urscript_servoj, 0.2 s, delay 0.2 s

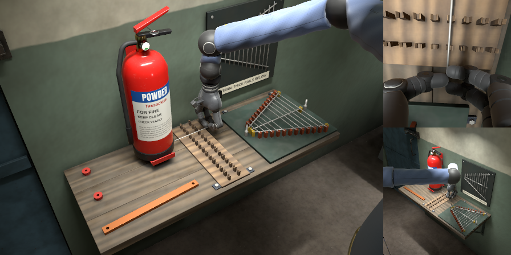R joints 73 72 -94 83 -69 -3 137, 670 -706 27, 0 0 -100, 81 -59 0, 0, tips 0 -9 158, 15 8 160, -15 8 160. Torso joints 726. Base. Camera 289 333 925, 31 -71 -63, -92 -39 -2
servoj([1.2727, 1.2483, -1.6452, 1.4541, -1.2050, -0.0595, 2.3965])
rq_move(255)
set_thumb([0.000, -0.009, 0.158])
set_index([0.015, 0.008, 0.160])
set_middle([-0.015, 0.008, 0.160])
set_torso([0.726])
set_base([0.000, 0.000, 0.0000])

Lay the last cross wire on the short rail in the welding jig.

servoj([1.2700, 1.2477, -1.6454, 1.4540, -1.2009, -0.0614, 2.3964])
set_thumb([0.000, -0.012, 0.159])
set_index([0.015, 0.011, 0.160])
set_middle([-0.015, 0.012, 0.160])
set_base([0.000, 0.000, 0.0002])
